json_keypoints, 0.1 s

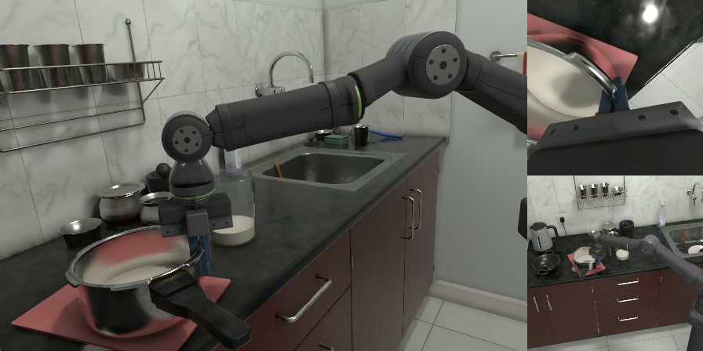R 814 48 212, 2 1 -100, -99 -11 -3, 3. Camera 769 630 528, -12 -95 -28, -99 15 -8
{"arm": {"points": [810.8, 47.4, 332.1, 825.1, 49.5, 212.4, 802.4, 47.1, 211.8]}}

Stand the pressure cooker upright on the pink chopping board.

{"arm": {"points": [811.3, 49.0, 331.1, 844.4, 52.0, 211.9, 784.9, 45.7, 210.3]}}
